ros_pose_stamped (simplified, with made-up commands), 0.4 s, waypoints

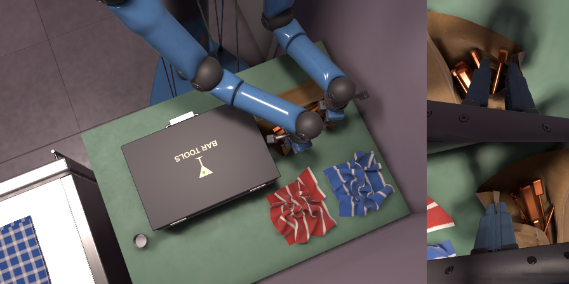R 498 130 77, -3 -3 -100, -100 -2 3, 2. L 456 300 43, 7 9 -99, 94 -34 4, 23. Base. Camera 674 -210 1339, -21 8 -97, 37 93 0
right_pose: {position: {x: 0.4979, y: 0.1300, z: 0.0774}, orientation: {x: 0.713, y: -0.701, z: 0.001, w: 0.023}}
right_gripper: {position: 0.0018}
left_pose: {position: {x: 0.4560, y: 0.2999, z: 0.0427}, orientation: {x: -0.818, y: -0.573, z: -0.055, w: 0.014}}
left_gripper: {position: 0.0231}
base: {forward: 0.0000, left: 0.0000, turn_left: 0.000}

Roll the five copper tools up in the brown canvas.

right_gripper: {position: 0.0000}
left_pose: {position: {x: 0.4555, y: 0.2999, z: 0.0423}, orientation: {x: -0.818, y: -0.573, z: -0.055, w: 0.014}}
left_gripper: {position: 0.0171}
base: {forward: 0.0002, left: 0.0000, turn_left: 0.000}
